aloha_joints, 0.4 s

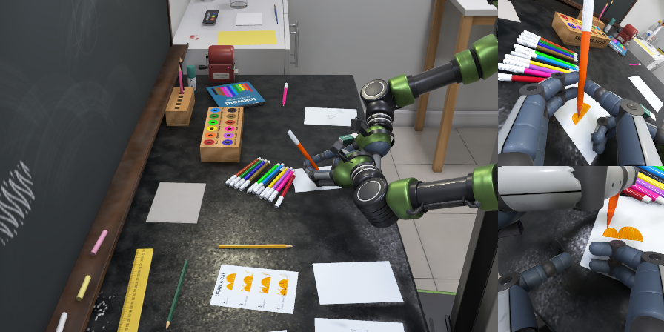R joints -2 -34 99 72 -80 12, 268 -30 15, 52 60 -61, 64 -75 -19, 20, tips 0 -19 129, 12 18 131, -12 17 130. L joints -24 -27 88 112 -57 -6, 343 -29 60, 73 -61 -30, -49 -78 39, 3, tips 0 11 144, 12 -10 146, -12 -9 146. Torso joints 657. Base. Camera 326 1044 734, 13 -83 -54, -99 -14 -2
[-0.419, -0.468, 1.537, 1.952, -1.002, -0.105, 0.02, 0.000, 0.011, 0.144, 0.012, -0.010, 0.146, -0.012, -0.009, 0.146, -0.038, -0.587, 1.724, 1.253, -1.405, 0.208, 0.15, 0.000, -0.019, 0.129, 0.012, 0.018, 0.131, -0.012, 0.017, 0.130, 0.657, 0.000, 0.000, 0.000]

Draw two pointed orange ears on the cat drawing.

[-0.413, -0.464, 1.525, 1.953, -1.010, -0.111, 0.00, 0.000, -0.006, 0.136, 0.012, 0.008, 0.137, -0.012, 0.008, 0.138, -0.032, -0.582, 1.710, 1.258, -1.414, 0.200, 0.17, 0.000, -0.019, 0.129, 0.012, 0.019, 0.131, -0.012, 0.021, 0.133, 0.657, 0.000, 0.000, 0.000]
